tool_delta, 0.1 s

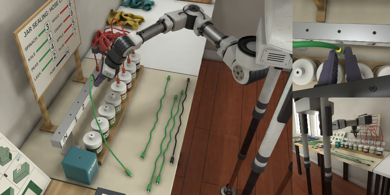R -210 869 1016, -56 83 0, -1 0 100, 13. Base. Camera 1896, 0 69 73, 100 0 0

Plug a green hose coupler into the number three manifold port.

R527500526499502501487 B500500500
